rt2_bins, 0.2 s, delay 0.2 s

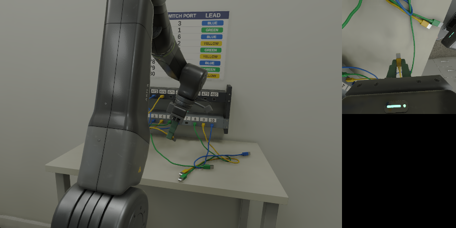R 483 127 902, -11 33 -94, -94 -35 -1, 12. Base. Camera -145 -244 1144, 84 50 -22, 51 -86 3

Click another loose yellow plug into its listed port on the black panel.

0 141 132 149 110 114 182 254 128 128 128
